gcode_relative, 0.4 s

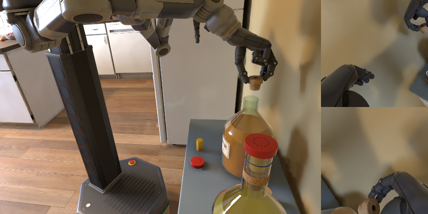R 631 57 992, 24 -21 -95, 79 61 7, 30, tips 15 24 124, 24 68 125, 5 70 125, -10 43 56, -22 42 51. L 388 321 1040, 33 -2 -94, -94 3 -33, 96, tips 15 12 123, 21 -106 124, 4 -106 125, -13 -107 122, -28 -104 102. Base. Camera 744 -550 1233, -52 70 -48, 83 55 -9

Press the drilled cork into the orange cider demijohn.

T1 G91 G1 X8.7 Y-50.8 Z11.5 A0.0 B0.0 C0.0 S15.5
T2 G91 G1 X0.0 Y-0.4 Z0.1
